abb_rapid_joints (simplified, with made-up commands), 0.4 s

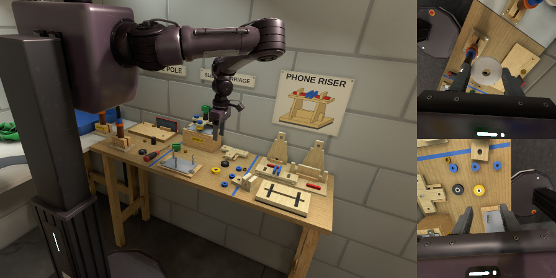R joints 106 64 -127 115 -67 -3 -129, 401 -299 211, 0 0 -100, -100 5 0, 50. L joints 116 62 -121 115 -78 7 -105, 428 291 298, 1 0 -100, 91 42 1, 56. Torso joints 874. Base. Camera -466 -650 649, 82 37 -44, 44 -90 5
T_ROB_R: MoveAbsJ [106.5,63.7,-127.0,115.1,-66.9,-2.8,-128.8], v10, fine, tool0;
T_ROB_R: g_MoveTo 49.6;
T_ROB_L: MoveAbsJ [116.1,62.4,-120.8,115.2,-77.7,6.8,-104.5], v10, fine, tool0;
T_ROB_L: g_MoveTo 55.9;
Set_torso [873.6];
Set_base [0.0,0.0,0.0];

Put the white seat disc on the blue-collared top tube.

T_ROB_R: MoveAbsJ [106.4,63.5,-126.9,114.8,-66.9,-2.7,-128.9], v10, fine, tool0;
T_ROB_L: MoveAbsJ [120.2,68.5,-121.6,126.2,-80.9,6.5,-99.7], v150, fine, tool0;
T_ROB_L: g_MoveTo 46.5;
